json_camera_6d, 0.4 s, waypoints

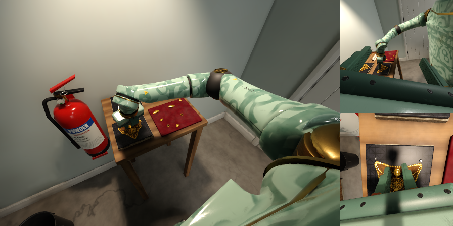R -182 50 589, -24 47 85, 74 -48 47, 25. L -358 111 101, 81 -37 45, 51 83 -23, 110. Camera 1298, 0 -69 -72
{"right": {"position": [-0.182, 0.050, 0.589], "rotation": [-0.629, -0.741, 0.235, 0.741, -0.478, 0.472], "gripper": 0.025}, "left": {"position": [-0.358, 0.111, 0.101], "rotation": [0.288, -0.414, -0.864, 0.505, 0.832, -0.230], "gripper": 0.110}}

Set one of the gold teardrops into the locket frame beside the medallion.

{"right": {"position": [-0.177, 0.036, 0.581], "rotation": [-0.641, -0.733, 0.228, 0.728, -0.488, 0.481], "gripper": 0.025}, "left": {"position": [-0.358, 0.111, 0.101], "rotation": [0.288, -0.414, -0.864, 0.505, 0.832, -0.230], "gripper": 0.110}}
